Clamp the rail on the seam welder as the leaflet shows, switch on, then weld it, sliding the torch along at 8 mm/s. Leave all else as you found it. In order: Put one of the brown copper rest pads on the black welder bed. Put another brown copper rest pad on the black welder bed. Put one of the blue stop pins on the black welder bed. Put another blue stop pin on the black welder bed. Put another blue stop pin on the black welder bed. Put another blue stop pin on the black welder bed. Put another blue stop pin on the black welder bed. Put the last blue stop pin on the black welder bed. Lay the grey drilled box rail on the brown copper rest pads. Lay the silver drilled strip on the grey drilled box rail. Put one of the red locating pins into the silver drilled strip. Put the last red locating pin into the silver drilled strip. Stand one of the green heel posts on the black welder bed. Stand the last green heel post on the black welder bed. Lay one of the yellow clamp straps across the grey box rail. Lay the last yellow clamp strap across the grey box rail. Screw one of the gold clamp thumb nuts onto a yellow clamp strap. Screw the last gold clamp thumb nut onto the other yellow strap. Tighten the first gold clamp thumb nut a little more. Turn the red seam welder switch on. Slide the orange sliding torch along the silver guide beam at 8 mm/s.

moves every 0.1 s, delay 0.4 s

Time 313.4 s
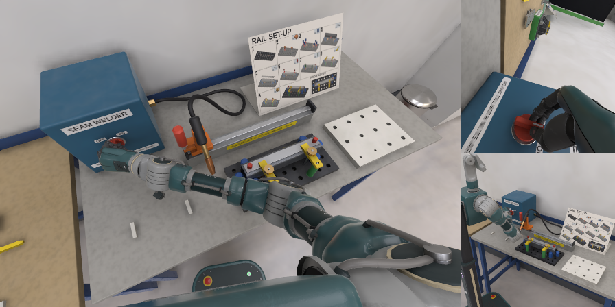C559 R411641338456533583410479461004t513538623i523555625m506557625r490543556l478542551e533624288 E491559

R503503498492501517500
R503503498492500517500t509537479m498478487e490506480
R503504498492500518500e491503487
R503504498493501517500e492502491
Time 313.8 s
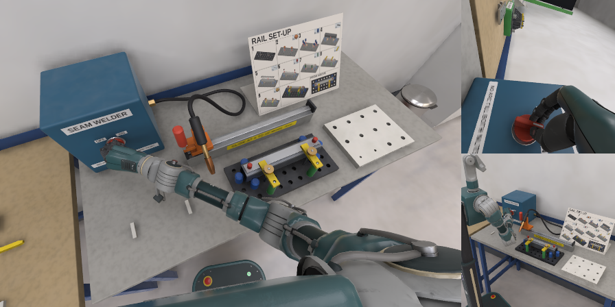C559 R412641338448530580419454464004t513538623i523555625m506557625r490543556l478542551e532631276 E491559

R502503498495501511500e494501494
hold
hold
hold
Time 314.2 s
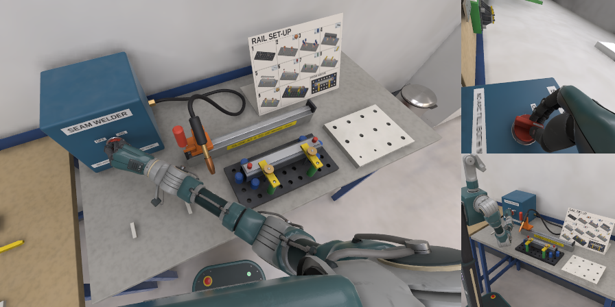C559 R413641338441525577433432470004t514538624i523556625m506556625r490543556l478542551e528633267 E491559

R500502496t504521492i499489496m499489495
Rt500499500i500499500m500499500
R500502495i499501500m500501500e503500502
R501502494t500499499i499501499m500501499e504500502
R503501490t500499499i499502499m500502499e508501499
R506499484t500498500i500502500m500502500e511503493
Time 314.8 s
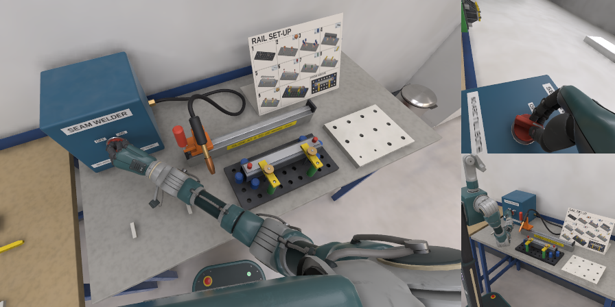C559 R413641339440523576437427472004t515537624i523556626m506556625r490543556l478542551e527633266 E491559

R509494476t501492501i500508500m500508500r500498504l501498502e516506486
R511485473t501488501i501513500m500512500r500499503l500499502
R507467480t501486501i501514500m500514500r500498507l500499504
R503451491r500499505l500499503
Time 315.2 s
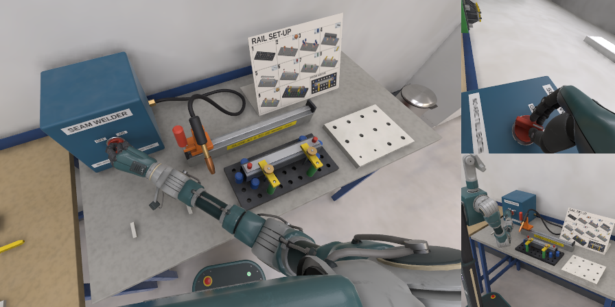C559 R413642337440523576437427473009t514535623i522558625m507559625r490543556l478542551e528634266 E491559

R503443500497500498500t500495500r500500504l501498504
R508447503493500494500r500500502l501499503
R516457505489500491500r500500502l501499503
R521469505487499489500
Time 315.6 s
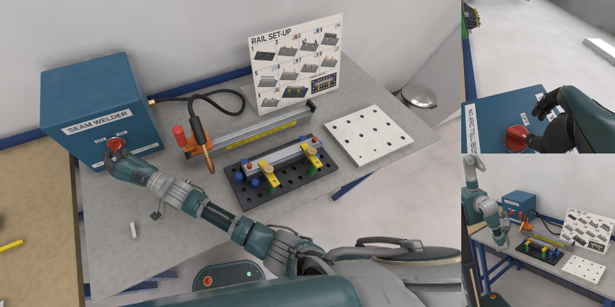C559 R417636328440524576437427473033t515523624i523571625m507571625r490541560l478541553e534636260 E491559

R523481506485499488500r500499501l500500502e519489533
R523488507485499487500
R522493507485500487500
R522495506485500487500
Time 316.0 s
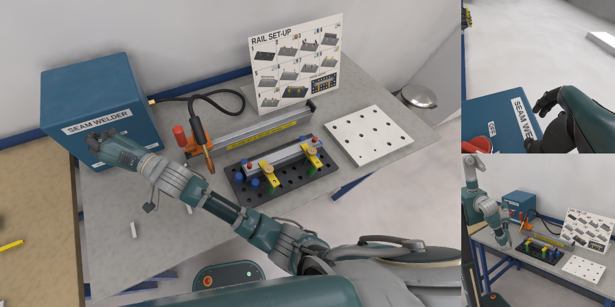C559 R420616329442534574432430479042t515518624i523575625m507576626r490541565l479539558e538635265 E491559

R522496506485500487500
R522497506484499486500
R522497507484499486500
R521497507485499487500
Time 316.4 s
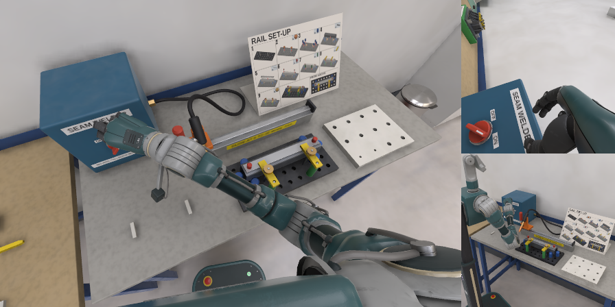C559 R430611331449558564421439491042t515518624i523575625m507576626r490540566l479539560e544630278 E491559

R521497507485500487500
R521498507484500487500
R522498507484500487500
R521499507484499487500
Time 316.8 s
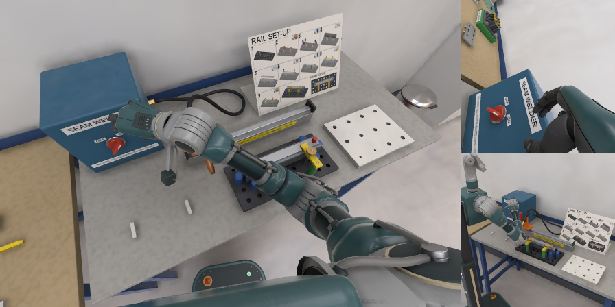C559 R440611334461578549411454502042t515518624i523575625m507576626r490540566l479539560e548623290 E491559

R521498507485499487500
R521498507485499487500
R521498507485500487500
R520500507485500487500
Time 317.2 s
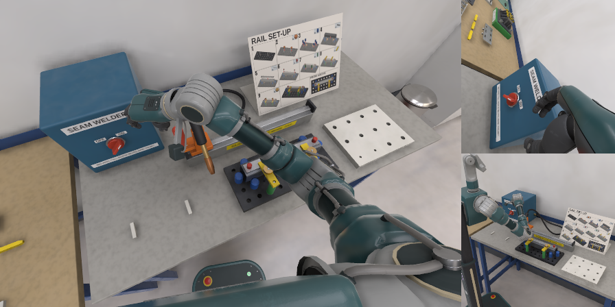C559 R449611336476592530405472509042t515518624i523575625m507576626r490540566l479539560e550615299 E491559

R513508504490500491500
R506515501495499496500
R501513498
R500505498500500499500
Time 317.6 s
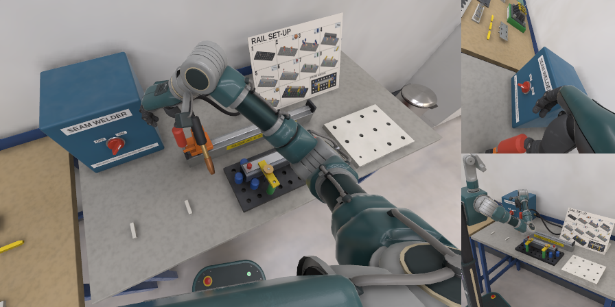C559 R458610338492599510401491512042t515518624i523575625m507576626r490540566l479539560e550607306 E491559

hold
R498500499
hold
R499503499
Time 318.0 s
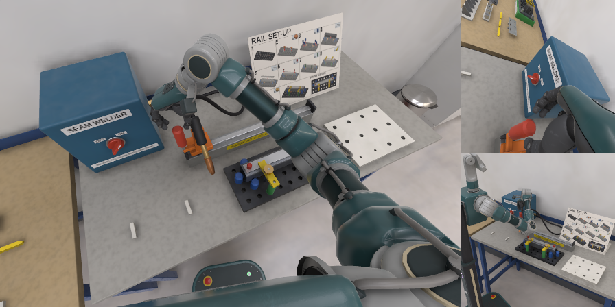C559 R463614339500600500401500511042t515518624i523575625m507576626r490540566l479539560e550606307 E491559

R499509499
R498516498
R498518498
R498514498
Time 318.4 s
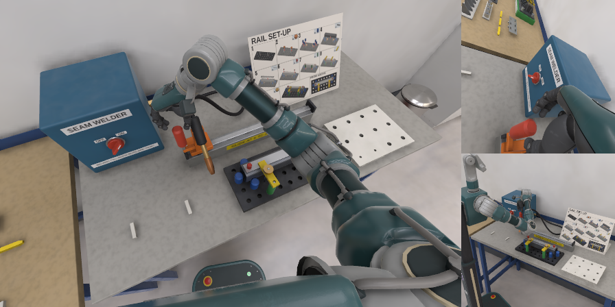C559 R462615339501600500401501512042t515518624i523575625m507576626r490540566l479539560e550606307 E491559

R499507499
hold
hold
hold
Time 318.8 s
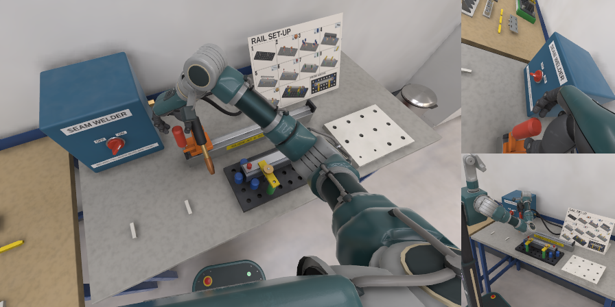C559 R462620339501600500401501512042t515518624i523575625m507576626r490540566l479539560e551608306 E491559

hold
hold
R498499498
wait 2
R499500498
hold
